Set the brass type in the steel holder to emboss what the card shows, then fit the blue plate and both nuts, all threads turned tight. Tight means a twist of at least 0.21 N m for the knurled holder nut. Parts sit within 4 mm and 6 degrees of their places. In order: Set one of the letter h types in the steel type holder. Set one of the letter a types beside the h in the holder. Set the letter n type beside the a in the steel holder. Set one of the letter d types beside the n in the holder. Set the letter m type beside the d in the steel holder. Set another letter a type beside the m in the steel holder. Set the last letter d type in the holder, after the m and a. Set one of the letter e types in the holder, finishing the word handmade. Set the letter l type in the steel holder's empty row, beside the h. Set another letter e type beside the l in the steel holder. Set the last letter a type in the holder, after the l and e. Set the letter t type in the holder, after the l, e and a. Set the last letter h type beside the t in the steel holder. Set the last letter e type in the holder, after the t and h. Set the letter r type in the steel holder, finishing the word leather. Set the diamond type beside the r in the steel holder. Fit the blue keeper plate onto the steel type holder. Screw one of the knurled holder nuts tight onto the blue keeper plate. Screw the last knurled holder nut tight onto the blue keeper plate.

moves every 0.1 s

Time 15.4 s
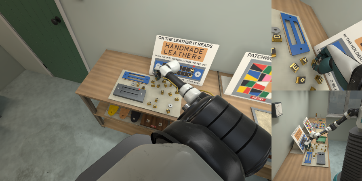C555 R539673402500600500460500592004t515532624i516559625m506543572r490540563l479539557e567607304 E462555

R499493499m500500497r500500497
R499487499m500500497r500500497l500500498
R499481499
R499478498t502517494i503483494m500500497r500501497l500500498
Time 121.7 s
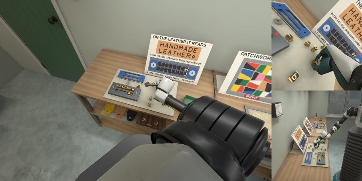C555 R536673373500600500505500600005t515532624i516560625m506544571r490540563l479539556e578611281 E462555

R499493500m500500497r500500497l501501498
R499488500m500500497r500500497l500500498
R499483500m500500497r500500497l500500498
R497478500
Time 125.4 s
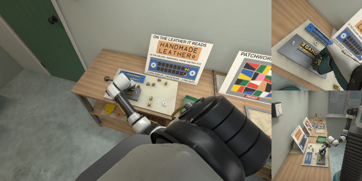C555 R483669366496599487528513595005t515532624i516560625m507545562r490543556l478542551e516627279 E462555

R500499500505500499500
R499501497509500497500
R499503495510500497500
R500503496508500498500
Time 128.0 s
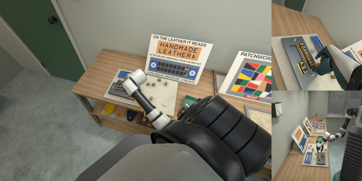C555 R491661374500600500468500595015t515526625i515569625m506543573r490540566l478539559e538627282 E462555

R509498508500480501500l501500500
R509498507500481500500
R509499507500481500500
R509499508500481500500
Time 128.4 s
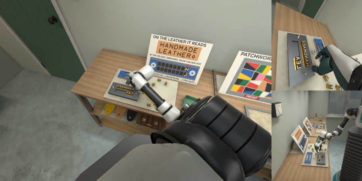C555 R495661377500600500443500582015t515526625i515569625m506543574r490540566l479539559e549623289 E462555

R509500508500480500500
R508499508500480500500
R509500508500481500500
R509500508500481500500
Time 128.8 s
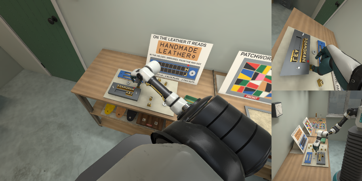C555 R499662380501600500422500563015t515526625i515569625m506543574r490540566l479539559e557617296 E462555

R509500508499481500500
R508500508500482501500
R508502507500483501500
R506505505500486500500
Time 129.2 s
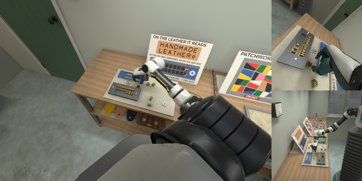C555 R502663383500600500410500544015t515526625i515569625m506543574r490540566l479539559e560612303 E462555

R504506503500490500500
R501504501500495500500
hold
hold
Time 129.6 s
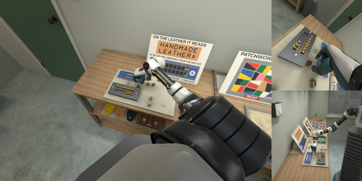C555 R503665384500600500407500535015t515526625i515569625m506543574r490540566l479539559e558611305 E462555

hold
R498504496
R497510494
R497514493
R497514495t500506500i499496501
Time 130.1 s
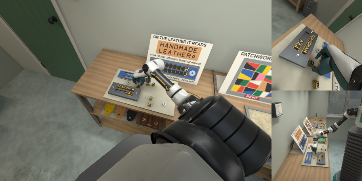C555 R502669383500600500407500536015t515526625i515569625m506543574r490540566l479539559e557613304 E462555

R498512497
R499508499t500506500i500495500
R500504499t500502499i501496499
R499501499t501509497i502490497m500500499r500500498l500500499
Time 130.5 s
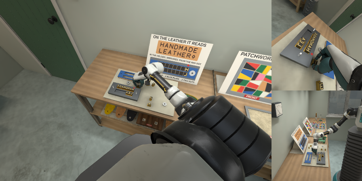C555 R502673382500600500407500536007t515531625i515564626m506543574r490540566l479539559e555614303 E462555

Rt501515495i502484495m500500497r500500497l500500497
Rt502519493i503481493r500500497
Rm500500497r500500497l501501498
R500497499m500500497r500500497l501501498
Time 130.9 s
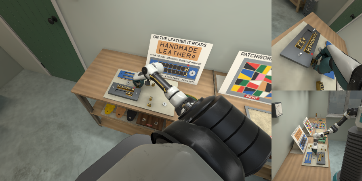C555 R502673382500600500407500536003t515534624i516561625m507543571r490540563l479540556e555614303 E462555

R500492499m500500497r500500497l501501498
R500487499m500500497r500500497l500500498
R499482499
R499479499m500500497r500501497l500500498
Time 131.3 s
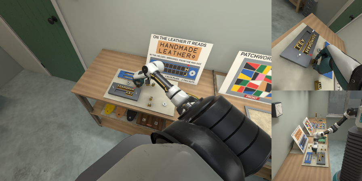C555 R502670382500600500407500536003t515534624i516561625m507543567r490540560l479541554e557613303 E462555

R497477498500503500500
R495479496500508499500
R492483494499513499500m500501498r500501499l500501499
R490487494499516498500
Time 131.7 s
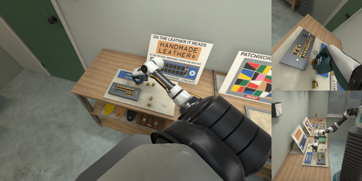C555 R500662381501600500411501545004t515534624i516561625m507544564r490541557l478541552e559613302 E462555

R489492493499518498500
R488495493499519499500m500501499r500501499l500500499
R488497492499520499500
R488497492499520498500
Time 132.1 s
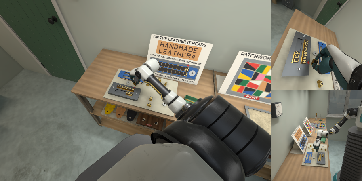C555 R496660379502600497426503567004t515534624i516561625m507545563r490542556l478541551e554618297 E462555

R488498492499520498500
R488497493499519498500
R488498493499519499500
R488498493498519499500
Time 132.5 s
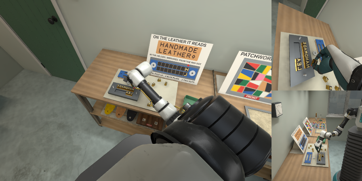C555 R492659376503600495447506585004t515534624i516561625m507545563r490542556l478541551e544623291 E462555

R488499493498520499500
R489499493498520499500
R489499493499519499500
R488499493499519499500
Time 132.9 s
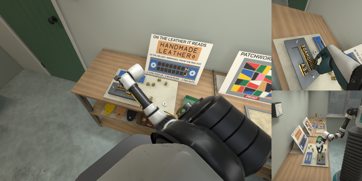C555 R487659373502600491473509596004t515534624i516561625m507545563r490542556l478541551e532626286 E462555

R488500492498520499500
R488500492498520499500
R489500492498520499500
R489500493498519500500
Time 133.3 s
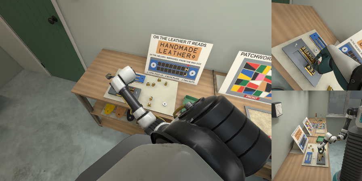C555 R483660370500599488501512599004t515534624i516561625m507545563r490542556l478541551e520626283 E462555

R490501493498518500500
R490503493499517500500
R492506494499513500500
R494507496499509500500
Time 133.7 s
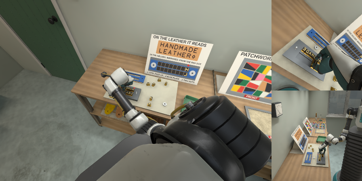C555 R479662368496599487524514596004t515534624i516561625m507545563r490542556l478541551e513626281 E462555

R497504497500505500500
hold
hold
R500498499500500500500
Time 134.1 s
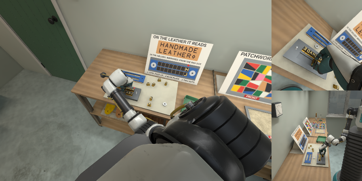C555 R478663367496599487529514595004t515534624i516561625m507545563r490542556l478541551e512625281 E462555

hold
R500500499
R500504499
R501508498
R501509498
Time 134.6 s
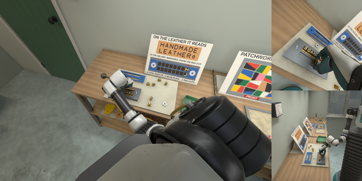C555 R479666367496599487529514595004t515534624i516561625m507545563r490542556l478541551e512626281 E462555

R501507498
R501505499
R501503500
R501501501
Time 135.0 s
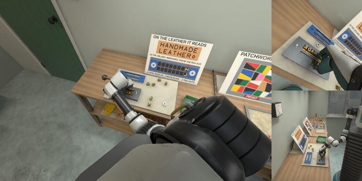C555 R479669367496599487529514595004t515534624i516561625m507545563r490542556l478541551e513626280 E462555

R501500501503500500500
R500500498508500498500
R499502496510500497500
R499503496509500497500
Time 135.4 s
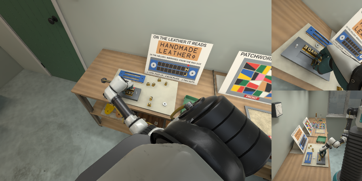C555 R479669368498600495529506596005t516533624i516560625m507545563r490542556l478541551e513627277 E462555

R500503497506500498500
R500500498
hold
R500499499
hold
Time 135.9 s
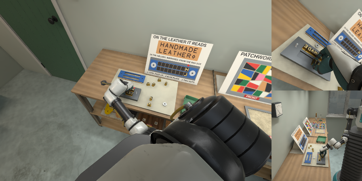C555 R479670367499600500529500596005t516533624i516560625m507545563r490542556l478541551e513627274 E462555

hold
R500498499t501509497i501491497
Rt500499500i500499500
R500496499t500498500i500502500
R500494499t500498500i500503500
R499489499i500502500
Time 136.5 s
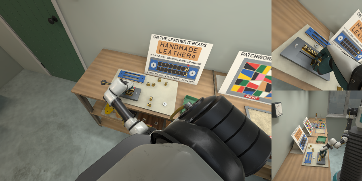C555 R480669367500600500529500596009t516530624i516563625m507545563r490542556l478541551e513627274 E462555

R501484499
R509481502501501500500t500497500i500502500m500500501r500500501l500500501
R520483505t500496500i500503500m500499505r500500503l500499504
R532488508500502500500i499503500m500498507r500499503l500499503
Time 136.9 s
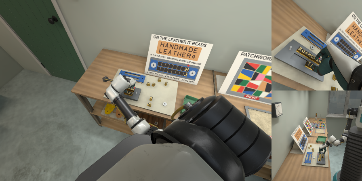C555 R485663369499600501530499595013t516527624i516566625m507544566r490542558l478541553e516627275 E462555

R540493511i499502500m500498508r500498507l501498505
R546496512500502500500i499501500m500500506l501500503
R548497512500502500500i500501500r500500504l500501503
R549496512500503500500r500500502l500500502
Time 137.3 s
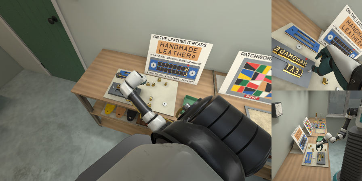C555 R503662374499600500533500595014t516526624i515568625m507544573r490541564l478540557e532628280 E462555

R549496513500503499500t499499501m499500501r500500502
R548497513500502499500l501499502
R548499513500502500500m500500501
R548499513500503500500m500500501
